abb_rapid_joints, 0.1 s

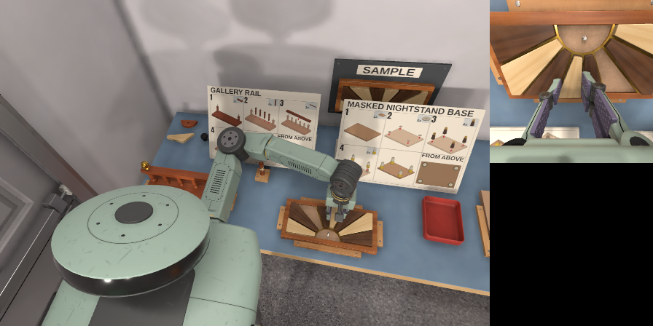R joints 1 102 79 112 77 96 70, 470 -380 50, 5 -1 -100, 8 100 -1, 35. Torso joints 609. Base. Camera -42 -269 1047, 56 19 -81, 17 -98 -12
MoveAbsJ [0.5,102.3,78.7,112.1,77.1,96.1,70.0], vmax, fine, tool0;
g_MoveTo 34.5;
Set_torso [609.2];
Set_base [0.0,0.0,0.0];

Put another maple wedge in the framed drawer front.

MoveAbsJ [0.3,101.7,78.6,111.8,76.5,96.0,70.4], vmax, fine, tool0;
g_MoveTo 0.1;
Set_base [-0.1,0.0,0.0];
